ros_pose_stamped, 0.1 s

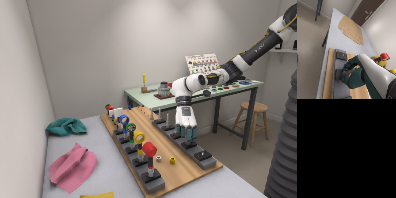R 440 -410 61, 0 0 -100, 73 68 0, 12, tips 15 33 124, 25 60 125, 5 60 125, -10 40 61, -21 40 55. Base. Camera 979 -102 459, -67 -66 -34, -69 72 -4
pose: {position: {x: 0.4400, y: -0.4097, z: 0.0613}, orientation: {x: -0.400, y: -0.917, z: 0.000, w: 0.001}}
gripper: {position: 0.0122}
thumb: {thumb_x: 0.0152, thumb_y: 0.0326, thumb_z: 0.1241}
index: {index_x: 0.0246, index_y: 0.0598, index_z: 0.1255}
middle: {middle_x: 0.0053, middle_y: 0.0599, middle_z: 0.1251}
ring: {ring_x: -0.0098, ring_y: 0.0404, ring_z: 0.0611}
little: {little_x: -0.0207, little_y: 0.0400, little_z: 0.0550}
base: {forward: 0.0000, left: 0.0000, turn_left: 0.000}

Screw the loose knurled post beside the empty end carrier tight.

pose: {position: {x: 0.4405, y: -0.4089, z: 0.0617}, orientation: {x: -0.402, y: -0.916, z: 0.000, w: 0.001}}
gripper: {position: 0.0000}
thumb: {thumb_x: 0.0181, thumb_y: 0.0613, thumb_z: 0.1118}
index: {index_x: 0.0214, index_y: 0.0442, index_z: 0.1195}
middle: {middle_x: 0.0052, middle_y: 0.0465, middle_z: 0.1187}
ring: {ring_x: -0.0099, ring_y: 0.0404, ring_z: 0.0595}
little: {little_x: -0.0204, little_y: 0.0399, little_z: 0.0538}
base: {forward: 0.0001, left: 0.0001, turn_left: 0.000}
